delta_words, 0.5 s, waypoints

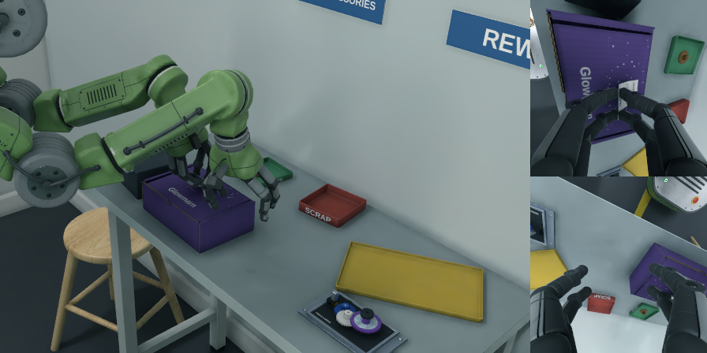R -11 631 1032, 14 96 22, -92 4 40, 86, tips 18 -51 146, 18 51 147, -18 51 146, -18 -51 147. L -110 669 1196, 25 94 22, 70 -33 63, 0, tips 18 7 146, 18 -7 146, -18 -7 146, -18 7 146. Base. Camera 1581, 2 48 87, 100 -5 0

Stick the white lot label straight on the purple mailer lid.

R left 2 up 1 tipaway 0 close 1t501500500i500499500m500500500r500500500 L left 2 up 2 tipaway 0 open 1t500498498i500503498m500503498r500496498 B500499500
